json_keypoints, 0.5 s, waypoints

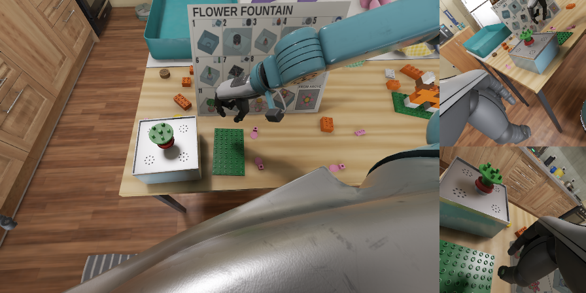R 400 -170 108, 1 0 -100, 77 64 1, 13, tips 15 27 124, 15 66 125, 6 44 74. L 291 324 162, -14 -14 -98, -76 65 2, 28, tips 15 -17 124, 15 -77 126, 7 -43 74. Base. Camera 147 -26 489, 42 -19 -89, -41 -91 0
{"right": {"points": [398.8, -170.8, 227.8, 387.0, -180.9, 107.6, 412.1, -159.8, 107.9], "thumb": [15.3, 26.9, 123.9], "index": [15.4, 66.0, 124.8], "middle": [6.1, 43.5, 73.8]}, "left": {"points": [307.3, 340.2, 279.5, 272.7, 339.7, 162.1, 309.0, 308.2, 161.4], "thumb": [15.2, -16.9, 124.5], "index": [14.7, -76.6, 125.6], "middle": [6.6, -43.4, 74.4]}, "base": [0.0, 0.0, 0.000]}

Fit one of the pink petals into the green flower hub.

{"right": {"points": [384.5, -243.3, 196.7, 374.8, -254.2, 76.7, 395.0, -231.8, 76.8], "thumb": [15.3, 29.9, 123.8], "index": [15.5, 64.6, 125.0], "middle": [5.5, 43.6, 74.2]}, "left": {"points": [307.2, 340.1, 279.7, 272.7, 339.7, 162.2, 309.0, 308.3, 161.5], "thumb": [14.4, -16.5, 124.5], "middle": [6.6, -43.4, 74.6]}}
